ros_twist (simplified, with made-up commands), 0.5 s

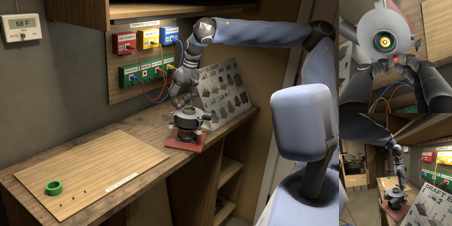R 679 -333 167, 22 0 -98, 45 88 10, 3, tips 0 -15 176, 15 14 178, -15 8 177. Base. Camera -30 583 654, 58 -70 -42, -76 -65 4

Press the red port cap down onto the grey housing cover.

twist: {linear: {x: 0.000, y: 0.000, z: 0.000}, angular: {x: 0.00, y: 0.00, z: 0.00}}
gripper: {position: 0.012}
thumb: {thumb_x: 0.000, thumb_y: -0.014, thumb_z: 0.002}
index: {index_x: 0.000, index_y: 0.018, index_z: 0.003}
middle: {middle_x: 0.000, middle_y: 0.010, middle_z: 0.000}
cmd_vel: {linear: {x: 0.000, y: 0.000}, angular: {z: 0.000}}
